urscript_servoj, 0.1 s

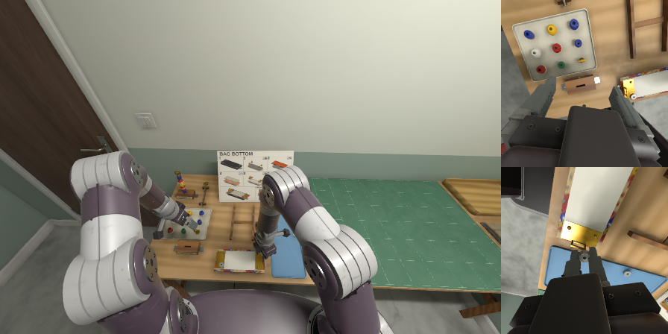R joints -28 39 34 103 -5 5 -87, 341 -44 79, 0 -1 -100, 87 50 -1, 18. L joints 23 17 39 102 42 16 -86, 416 296 189, 23 -10 -97, -38 -92 1, 94. Torso joints 810. Base. Camera 25 4 890, 72 2 -69, 3 -100 0
servoj([-0.4820, 0.6791, 0.5897, 1.8001, -0.0880, 0.0792, -1.5217]) # right
rq_move(207) # right
servoj([0.4010, 0.2967, 0.6766, 1.7882, 0.7359, 0.2740, -1.4958]) # left
rq_move(0) # left
set_torso([0.810])
set_base([0.000, 0.000, 0.0000])

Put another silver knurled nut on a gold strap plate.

servoj([-0.5717, 0.7235, 0.5433, 1.7489, -0.0274, 0.1308, -1.6577]) # right
rq_move(255) # right
servoj([0.4014, 0.2973, 0.6766, 1.7872, 0.7364, 0.2751, -1.4966]) # left
set_base([0.000, 0.000, 0.0004])
